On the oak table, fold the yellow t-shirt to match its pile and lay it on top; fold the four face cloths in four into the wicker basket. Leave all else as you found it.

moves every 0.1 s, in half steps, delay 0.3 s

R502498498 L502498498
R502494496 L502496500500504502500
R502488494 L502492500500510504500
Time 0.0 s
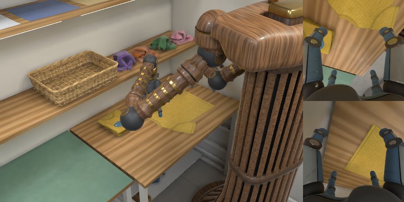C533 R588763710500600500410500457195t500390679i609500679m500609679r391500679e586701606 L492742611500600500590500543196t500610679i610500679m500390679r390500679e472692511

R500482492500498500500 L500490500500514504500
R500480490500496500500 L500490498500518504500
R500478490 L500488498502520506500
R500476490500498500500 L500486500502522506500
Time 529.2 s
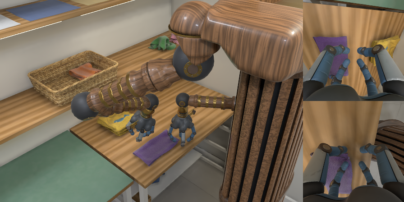C533 R536790587500600500502500400060t500460679i540500679m500540679r461501679e636705561 L472762569473593526404473495040t500530679i530500679m500470679r470500679e433651478

hold
R500494500
R500488500500500502500
R498484500
R496482502500500502500r500501500
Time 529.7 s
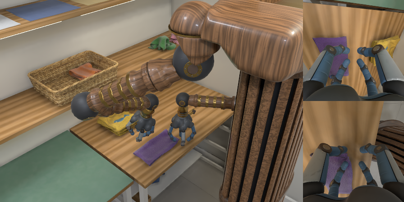C533 R536790588500600500502500400060t500460679i540500679m500540679r460500679e636705561 L473762569473593526404473495040t500530679i530500679m500470679r470500679e433651478

R490484504500500504500
R486488504
R484492506500500504500
R482496506
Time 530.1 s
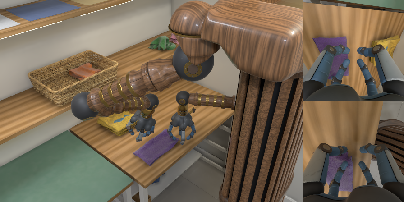C533 R535787588499600500502500400060t500460679i540500679m500540679r460499679e636705561 L473762569473593526404473495040t500530679i530500679m500470679r470500679e433651478

R486498506502500502500
R488500504502500502500
R494500502
R498498500500500502500
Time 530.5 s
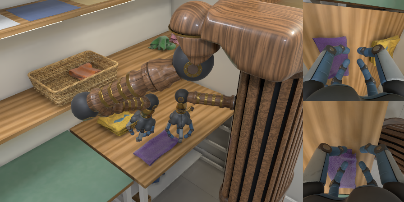C533 R531785590496600499502500400060t500460679i540500679m500540679r460500679e634706560 L472762569473593526404473495040t500530679i530500679m500470679r470500679e433651478

hold
hold
R502502498
R502506498
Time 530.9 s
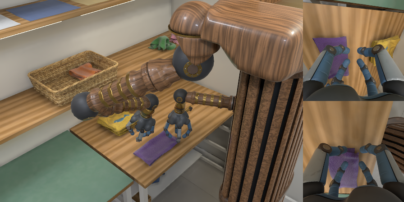C533 R529785591495600500502500400060t500460679i540500679m500540679r460500679e632706560 L472762569473593526404473495040t500530679i530500679m500470679r470500679e433651478

R504510498
R504512498
R502512498
R500512500e494500504
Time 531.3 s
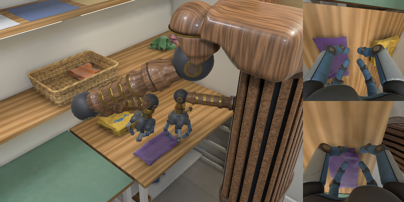C533 R529786591495600500502500400060t500460679i540500679m500540679r460500679e633706560 L472762569473593526404473495040t500530679i530500679m500470679r470500679e433651478

R498512502
R498512502
R496510504
R496508506
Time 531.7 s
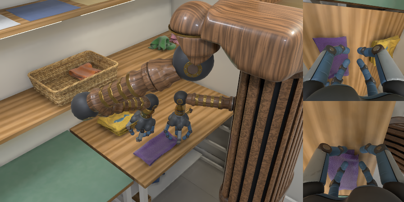C533 R530789591495600500502500400060t500460679i540500679m500540679r460500679e632706560 L472762569473593526404473495040t500530679i530500679m500470679r470500679e433651478

R496506504
R498506504r499499500
hold
R500504502i500499500r497497501
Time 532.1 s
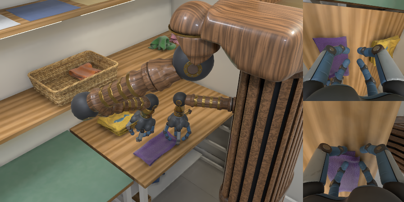C533 R528791592495600500502500400060t500460679i540500679m500540679r461501679e631706560 L472762569473593526404473495040t500530679i530500679m500470679r470500679e433651478

hold
Ri500498500r496497501
Rt500502500i498499500m500496499r499498501
Rt500505500i496499500m500494499r502499501
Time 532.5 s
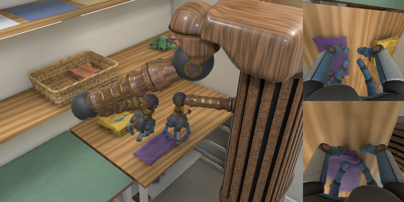C533 R528791592495600500502500400060t500460679i540501679m500540679r463502678e630707559 L473762569473593526404473495040t500530679i530500679m500470679r470500679e433651478

hold
Rt500505500i496500500m500496500r502499501
Rt500505500i496500500m500496500r503499501
Ri496500500r503499501
Rt500505500i496500500m500496500
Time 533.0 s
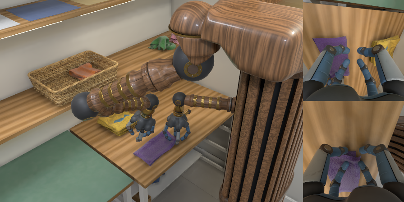C533 R528791592494600500502500400051t500464679i537500678m500535678r464501678e630707559 L472762569473593526404473495040t500530679i530500679m500470679r470500679e433651478

Rt500505500i496500500m500496500r499499500
Rt500505500i496500500m500496500
Rt500505500i496500500m500496500
Rt500505500i496500500m500496500
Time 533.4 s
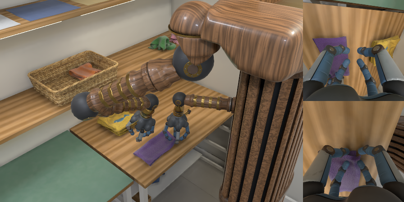C533 R527791592494600500502500400042t500469679i532500678m500531678r466501679e630707560 L472762569473593526404473495040t500530679i530500679m500470679r470500679e433651478

Rt500505500i496500500m500495500r498499501
Rt500505500i496500500m500495500
Rt500505500i495500500m500495500
Rt500505500i495500500m500495500
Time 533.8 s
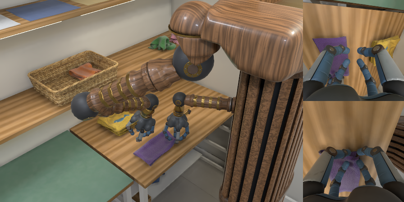C533 R527791592494600500502500400032t500475679i528500679m500527679r465501678e630707560 L472762569473593526404473495040t500530679i530500679m500470679r470500679e433651478

Rt500506500i495500500m500494500
Rt500506500i494500500m500494500
Rt500506499i494500499m500494499
Rt500507499i493500499m500493499
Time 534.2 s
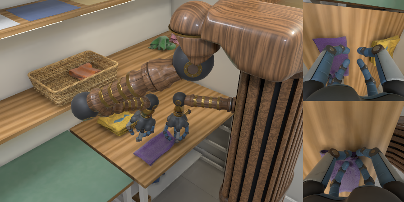C533 R528791592494600500502500400022t500481679i524500679m500522679r464501678e630707560 L473762569473593526404473495040t500530679i530500679m500470679r470500679e433651478

Rt500507499i493499499m500493499
Rt500503499
Rt500501499i493498499m500492499
Rt500509495i489498494m500489494r506499498
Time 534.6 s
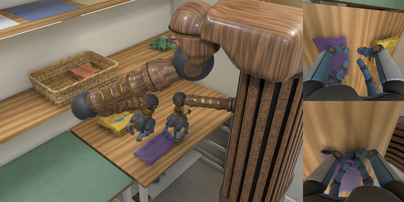C533 R528791592494600500502500400010t500487680i519501680m500517680r464501678e630707560 L473762569473593526404473495040t500530679i530500679m500470679r470500679e433651478

Rt500521488i473499483m501473482r523499490
Rt500532478i460500468m501460466r538499478
Rt500533476i458501465m502457463r538500476
Ri463501469r529502481
